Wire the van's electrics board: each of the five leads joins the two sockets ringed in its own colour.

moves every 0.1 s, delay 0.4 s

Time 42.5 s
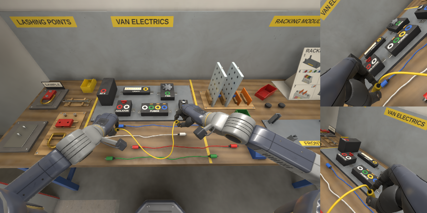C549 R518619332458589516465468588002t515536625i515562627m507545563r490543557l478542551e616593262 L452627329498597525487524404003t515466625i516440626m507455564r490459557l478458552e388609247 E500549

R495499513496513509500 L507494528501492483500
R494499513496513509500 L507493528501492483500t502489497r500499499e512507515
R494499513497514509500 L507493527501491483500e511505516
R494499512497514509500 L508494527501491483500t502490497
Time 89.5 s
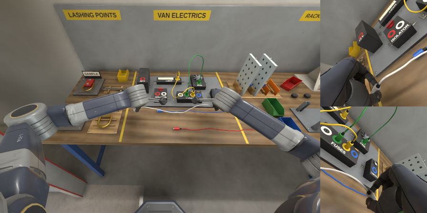C549 R568626361521597512522483596004t515533624i516560625m506544564r490542557l478541552e609593277 L471630362483598504504504400004t515467623i516440625m507456564r490459557l478459551e408583303 E500549

R483489505507506516500 L510490508502499482500
R482491505507506516500 L512492508502499483500
R482492506507507516500 L512493508502499483500e499513493
R481493506507507516500 L513493508503499483500e500513493
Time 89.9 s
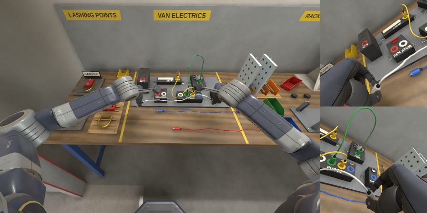C549 R563619364502598520535481592004t515533624i516560625m506544564r490543557l478541552e609595276 L475624365505600506507505400004t515467623i516440625m507456564r490458557l478459551e404585300 E500549

R481494506507506516500 L513494508503498483500e502515492
R481494506507506515500 L512494508502498483500
R482494506507508515500 L511494509502499484500
R482496506506509513500e485512506 L509495511502500486500
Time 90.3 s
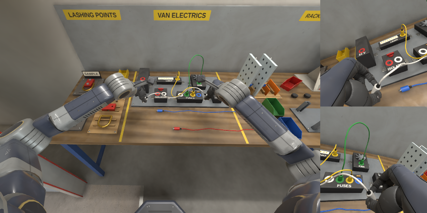C549 R553614367478592532550482585004t515533624i516560625m506544564r490543557l478541552e603603276 L482620369534594509510506401004t515467623i516440625m507456564r490458557l478459551e403592296 E500549

R483498507506511510500e484509510 L507497514501501489500
R484500508505514507500e480507514 L506498517501501492500
R485501508505516506500e477505517 L504499519501501494500
R485502508504518505500 L502500520500502496500
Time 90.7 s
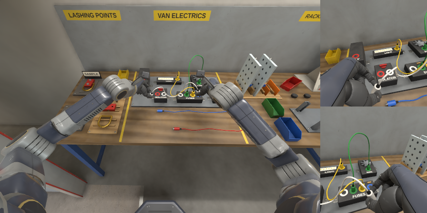C549 R545612371463582544562486577004t515533624i516560625m506544564r490543557l478541552e597609277 L488618374554583512513506401004t515467623i516440625m507456564r490458557l478459551e404598293 E500549

R485503508504518504500 L500500520500502497500
R485503509504518503500 L501500520501502497500
R486503509504518503500 L501500521501502497500
R487502509504518503500 L502501520500502496500e510493511
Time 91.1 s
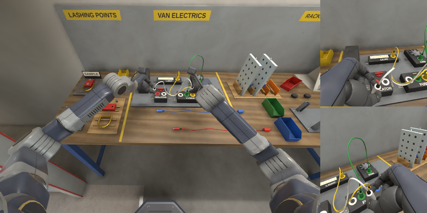C549 R539612375466575556577488562004t515533624i516560625m506544564r490543557l478541552e591611282 L490617381562578511512505401004t515467623i516440625m507456564r490458557l478459551e406598294 E500549

R487502509504518503500 L502504518500503496500e510495509
R489503509504518504500 L503509515501503495500e512501506
R492504509504518504500 L505514511501504494500
R495504507503516503500 L506517506500505493500
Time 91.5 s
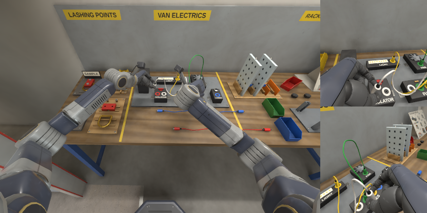C549 R533614380480570568592489538004t515533624i516560625m506544564r490543557l478541552e579611291 L491618391566575509509505400004t515467623i516440625m507456564r490458557l478459551e410596298 E500549

R497503506502513502500 L506518502500504494500t500495499i501507498r499499500
R499502505502509502500 L506514500501503495500
R500502503502506501500 L504509499501502497500
R501500500501503501500 L502504498
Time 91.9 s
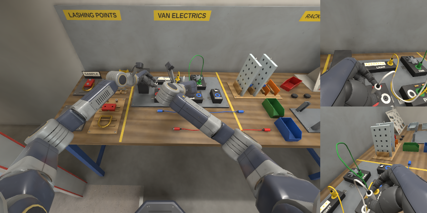C549 R530616385497565576599493509004t515533624i516560625m506544564r490543557l478541552e563608299 L494624397573568504502504400004t515467623i516440625m507456564r490458557l478459551e416598301 E500549

L501501498
L500499499500500500500
hold
Lt501493498
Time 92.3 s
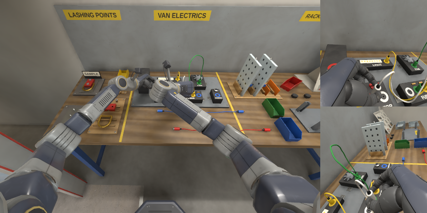C549 R529617386504564577600495499004t515533624i516560625m506544564r490543557l478541552e559606301 L495628397577564502499505400004t515467624i516440625m507456564r490458557l478459551e419601300 E500549

hold
hold
L501499498
L501498498
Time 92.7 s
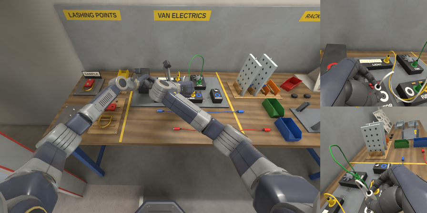C549 R530616386504564577600496499004t515533624i516560625m506544564r490543557l478541552e559606301 L495628397577564502499505400004t515467624i516440625m507456564r490458557l478459551e420602300 E500549

hold
hold
hold
L498496498
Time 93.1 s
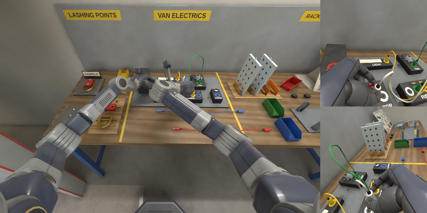C549 R530616386504564577600496499004t515533624i516560625m506544564r490543557l478541552e559606301 L495628397577564502499505400004t515467624i516440625m507456564r490458557l478459551e420602300 E500549

L494491497
L489484495
L486479494
L480475494e484492498
Re501497503 L476473494e482490497
